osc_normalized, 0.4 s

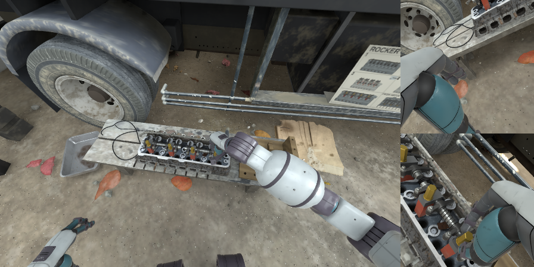R 601 -121 524, 0 0 -100, 97 23 0, 7, tips 19 39 153, 29 77 155, 9 56 87. L 282 423 493, 0 0 -100, -100 0 0, 119, tips 21 13 152, 30 -130 154, 6 -130 154. Base. Head -6 55. Camera 257 -7 1189, 57 -6 -82, -10 -100 0

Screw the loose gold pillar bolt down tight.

[0.000, 0.000, 0.000, 0.000, 0.000, 0.000, 1.00, 0.008, 0.066, -0.005, -0.007, -0.067, -0.012, 0.000, 0.000, 0.000, 0.000, 0.000, 0.000, 0.000, 0.000, 0.000, -1.00, 0.000, 0.000, 0.000, 0.000, 0.000, 0.000, 0.000, 0.000, 0.000, 0.000, 0.000, 0.000, 0.000, 0.000]
